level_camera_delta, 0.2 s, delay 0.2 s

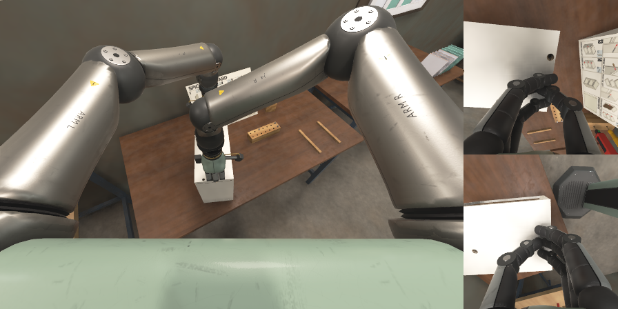R -59 577 282, -1 100 0, 10 0 -99, 0, tips 0 -5 143, 23 0 145, 0 7 145, -23 0 145. L -86 577 543, -1 100 0, -11 0 99, 0, tips 0 1 142, 23 16 136, 0 -9 144, -23 12 137. Base. Head 0 57. Camera 855, 0 84 54, 100 0 0

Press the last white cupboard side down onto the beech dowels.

R501511500500500500500t500527480i500487492m500481492r500488492 L500511497499500500500t500504503i500481510m500506503r500483511 B500500500
